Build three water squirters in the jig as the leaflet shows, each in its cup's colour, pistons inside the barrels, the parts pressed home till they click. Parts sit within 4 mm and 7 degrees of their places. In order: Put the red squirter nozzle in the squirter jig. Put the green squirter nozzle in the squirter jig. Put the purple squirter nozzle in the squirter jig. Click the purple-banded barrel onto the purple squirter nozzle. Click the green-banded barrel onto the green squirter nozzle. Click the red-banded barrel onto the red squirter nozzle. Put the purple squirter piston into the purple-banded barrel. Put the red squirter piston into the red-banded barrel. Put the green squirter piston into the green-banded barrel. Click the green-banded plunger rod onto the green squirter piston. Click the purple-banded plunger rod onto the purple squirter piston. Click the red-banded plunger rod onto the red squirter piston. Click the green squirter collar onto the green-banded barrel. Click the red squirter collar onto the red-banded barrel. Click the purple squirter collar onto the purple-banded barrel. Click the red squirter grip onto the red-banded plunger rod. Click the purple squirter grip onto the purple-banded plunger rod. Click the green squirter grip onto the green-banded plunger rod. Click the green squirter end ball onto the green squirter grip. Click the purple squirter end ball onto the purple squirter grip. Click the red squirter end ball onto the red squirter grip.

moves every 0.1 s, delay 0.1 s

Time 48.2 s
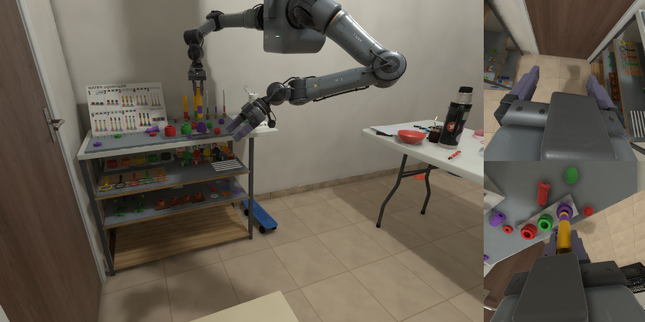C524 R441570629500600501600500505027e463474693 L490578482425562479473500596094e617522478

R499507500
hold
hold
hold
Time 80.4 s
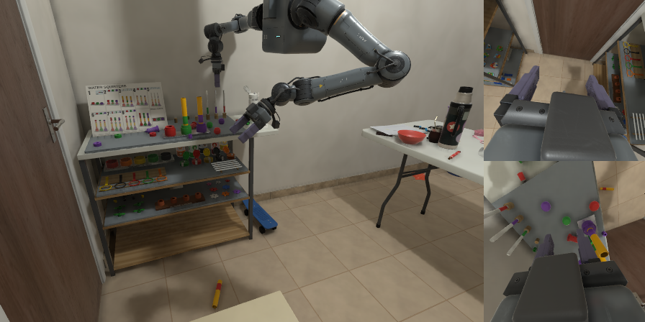C524 R465561658500600500512500401048e498476718 L494578478426562475468500595094e623522481

B499504544
B500505549
B500506555
B501507560
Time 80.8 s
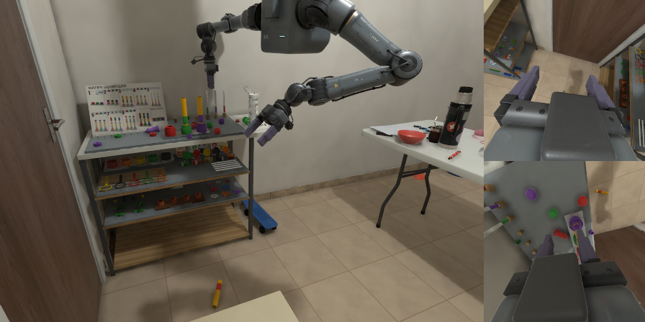C524 R457561644500600500524500403048e481476707 L508578470429562466457500590094e637522489

B501507564
B502507568
B502508571
B503509574
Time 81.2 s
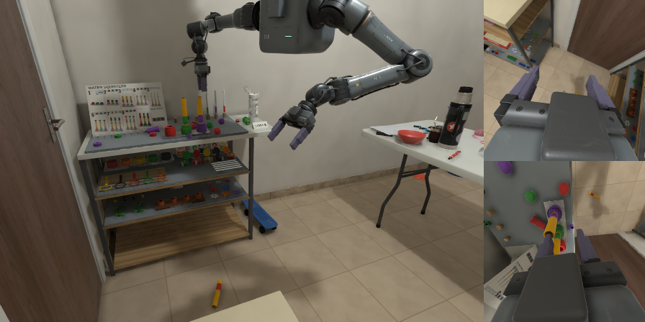C524 R447561618501600500545500411048e459476687 L535578459438562452438500579094e655522504

B503509577
B504509580
B505509581
B506509582
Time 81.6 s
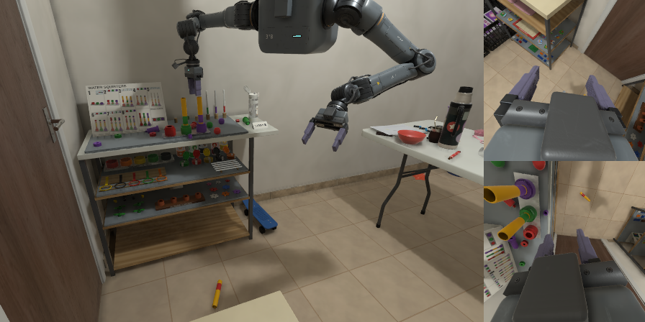C524 R442561586501600500565500424048e437476656 L565578453452562439421500562094e671522525

B506509582
B506509582
B506508582
B506508581
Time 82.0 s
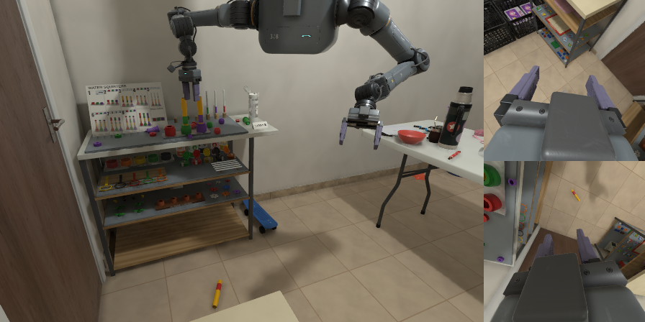C524 R444561556501600500580500440048e422476618 L594578453466562429410500543094e682522550

B506508579
B506508576
B505508574
B505508571
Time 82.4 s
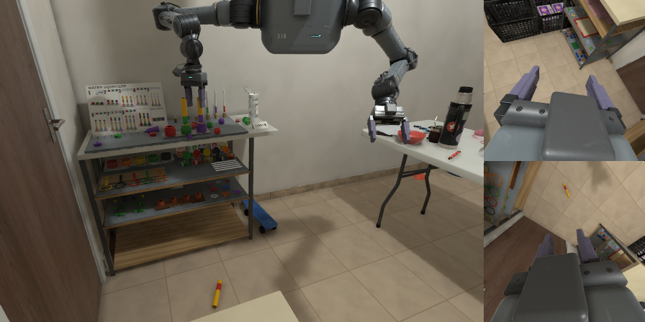C524 R453561524501600500592500462048e417476579 L624578461485562423402500519094e685522577

B505507568
B505506563
B505506558
B504505554
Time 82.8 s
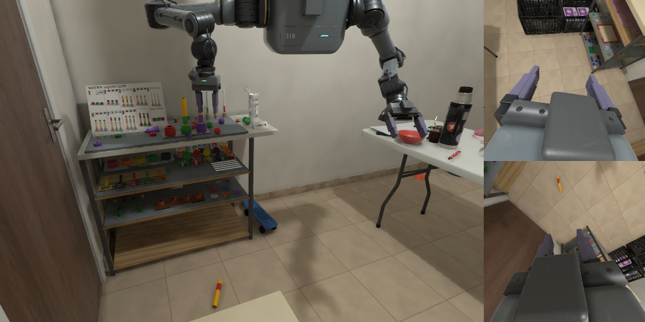C524 R470561496500600500599500485048e420476545 L651578476504562422400500495094e683522600

B503505549
B503505543
B503504537
B503503531
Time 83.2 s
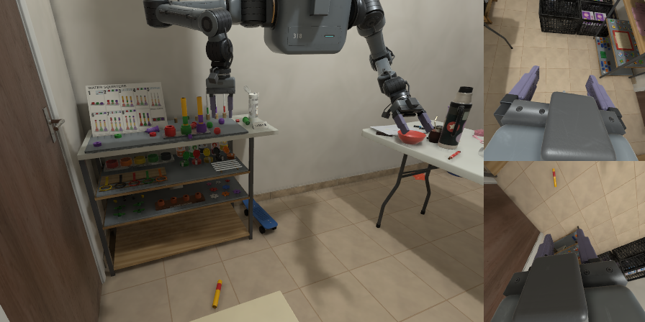C524 R484561480500600501600500501048e427476521 L666578489516562423402500480094e678522616

B502502525
B501502518
B501501511
B501500505
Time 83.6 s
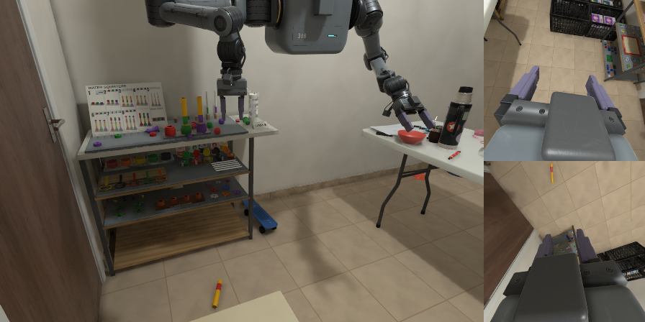C524 R492561473500600500600500509048e432476510 L672578496522562425404500472094e675522624

hold
hold
hold
hold
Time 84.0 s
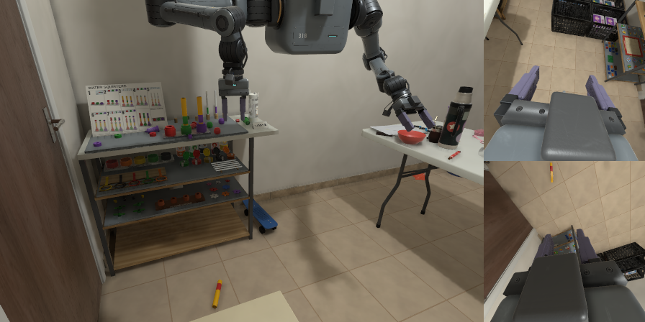C524 R493561472500600500600500510048e433476508 L673578497523562425404500471094e674522625

hold
R501505504500501500506
R502513509500502500500
R502524515499508500500
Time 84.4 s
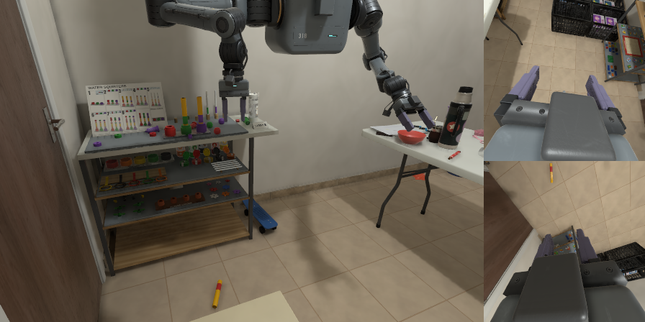C524 R493563473500600500600500508048e433476508 L673578497523562425404500471094e674522625

R503532521499516500500
R503535523499524500500
R502534521498530500500
R500533520498532500500
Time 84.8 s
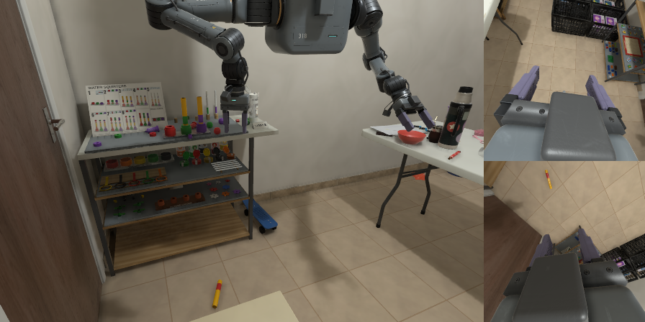C524 R494577482500600499598500480054e433477509 L673578497523562425404500471094e674522625

R499531520498533501500
R499530519499533501500
R499531518499532501500
R497531518499532501500
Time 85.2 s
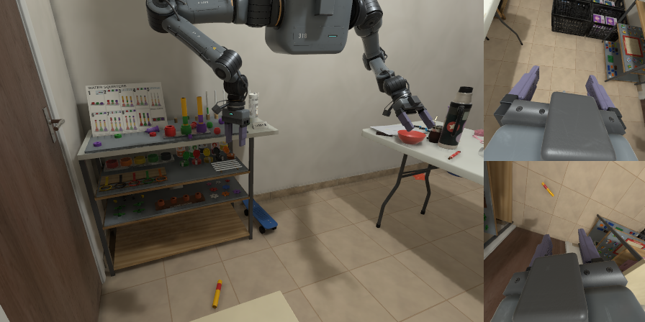C524 R493591491497600497576500434054e434478506 L673578497523562425404500471094e674522625

R496531518499533501500
R496531518499533501500e507514488
R495532518499532501500e507516488
R494532518499532502500e507519490
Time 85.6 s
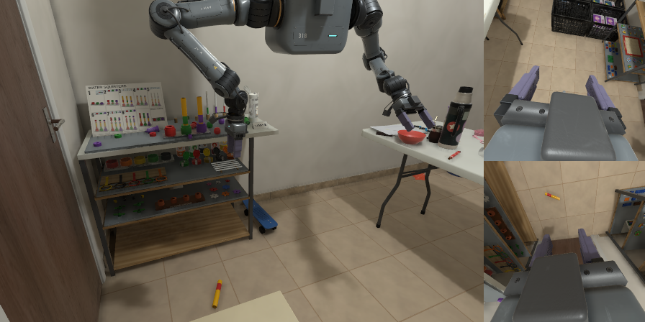C524 R491606499494600498534500406054e436483500 L673578497523562425404500471094e674522625

R493531516500533502500
R492532518501533501500
R492531516500532501500
R491531516500532502500
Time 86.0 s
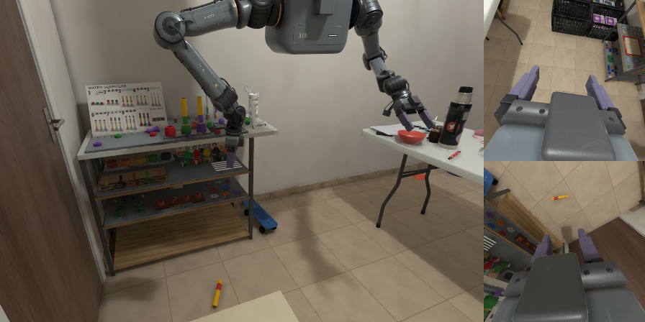C524 R488618506491600501490500400054e440492496 L673578497523562425404500471094e674522625

R491531516501533502500
R490531516501533501500
R488531516501533501500
R487531515501533501500e508519500
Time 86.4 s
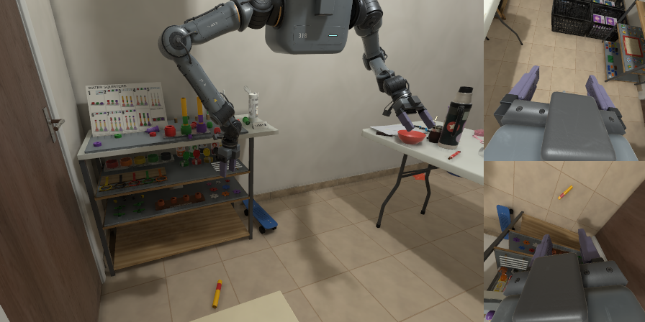C524 R484632513490599506443500418054e444501494 L673578497523562425404500471094e674522625

R488531514501533501500e509519500
R487531513502532501500
R486531513502532500500
R485532513501533500500
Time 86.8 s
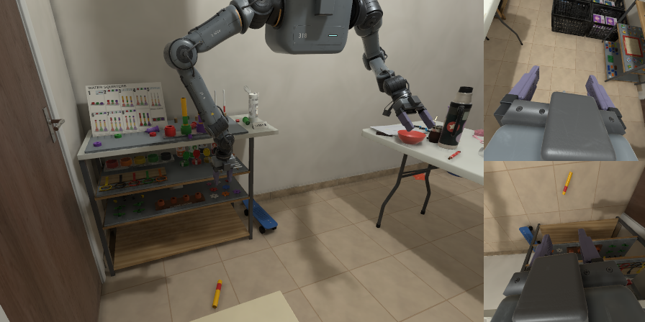C524 R477649519494599513408500462054e448510495 L673578497523562425404500471094e674522625

R484533513501532500500
R482534513501526500500
R481534513501519500500e513525511
R485526510501511500500
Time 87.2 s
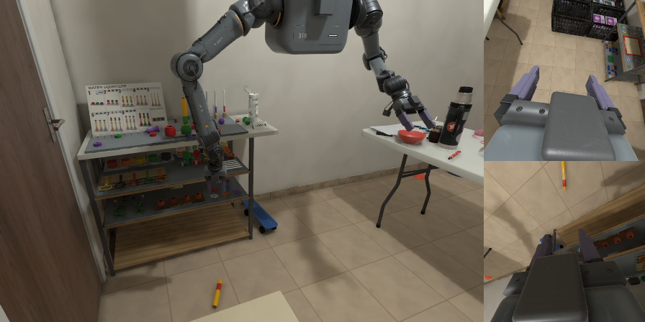C524 R469664525501599516400500505054e451520501 L673578497523562425404500471094e674522625

R491515505
R495507501
hold
hold
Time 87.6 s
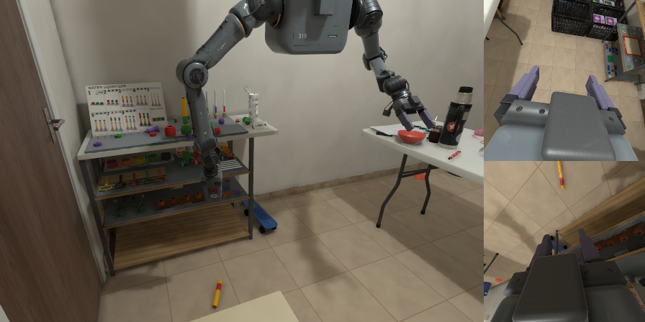C524 R465670527502599517401500511054e455527504 L673578497523562425404500471094e674522625

R500499500
hold
R500500500
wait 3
R500502500 L500502500
R500505500e500505500 L500505500e500505500
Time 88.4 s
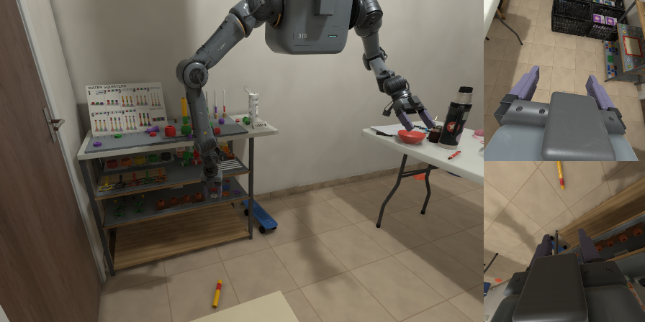C524 R465670527502599517401500511054e455527504 L673578497523562425404500471094e674522625

R500508500e499508499 L500508500e500509500
R500510500e499510499 L500510500e501511500
R500513500e499513500 L500513500e500513500
R500517500e500517500 L500517500e500517500
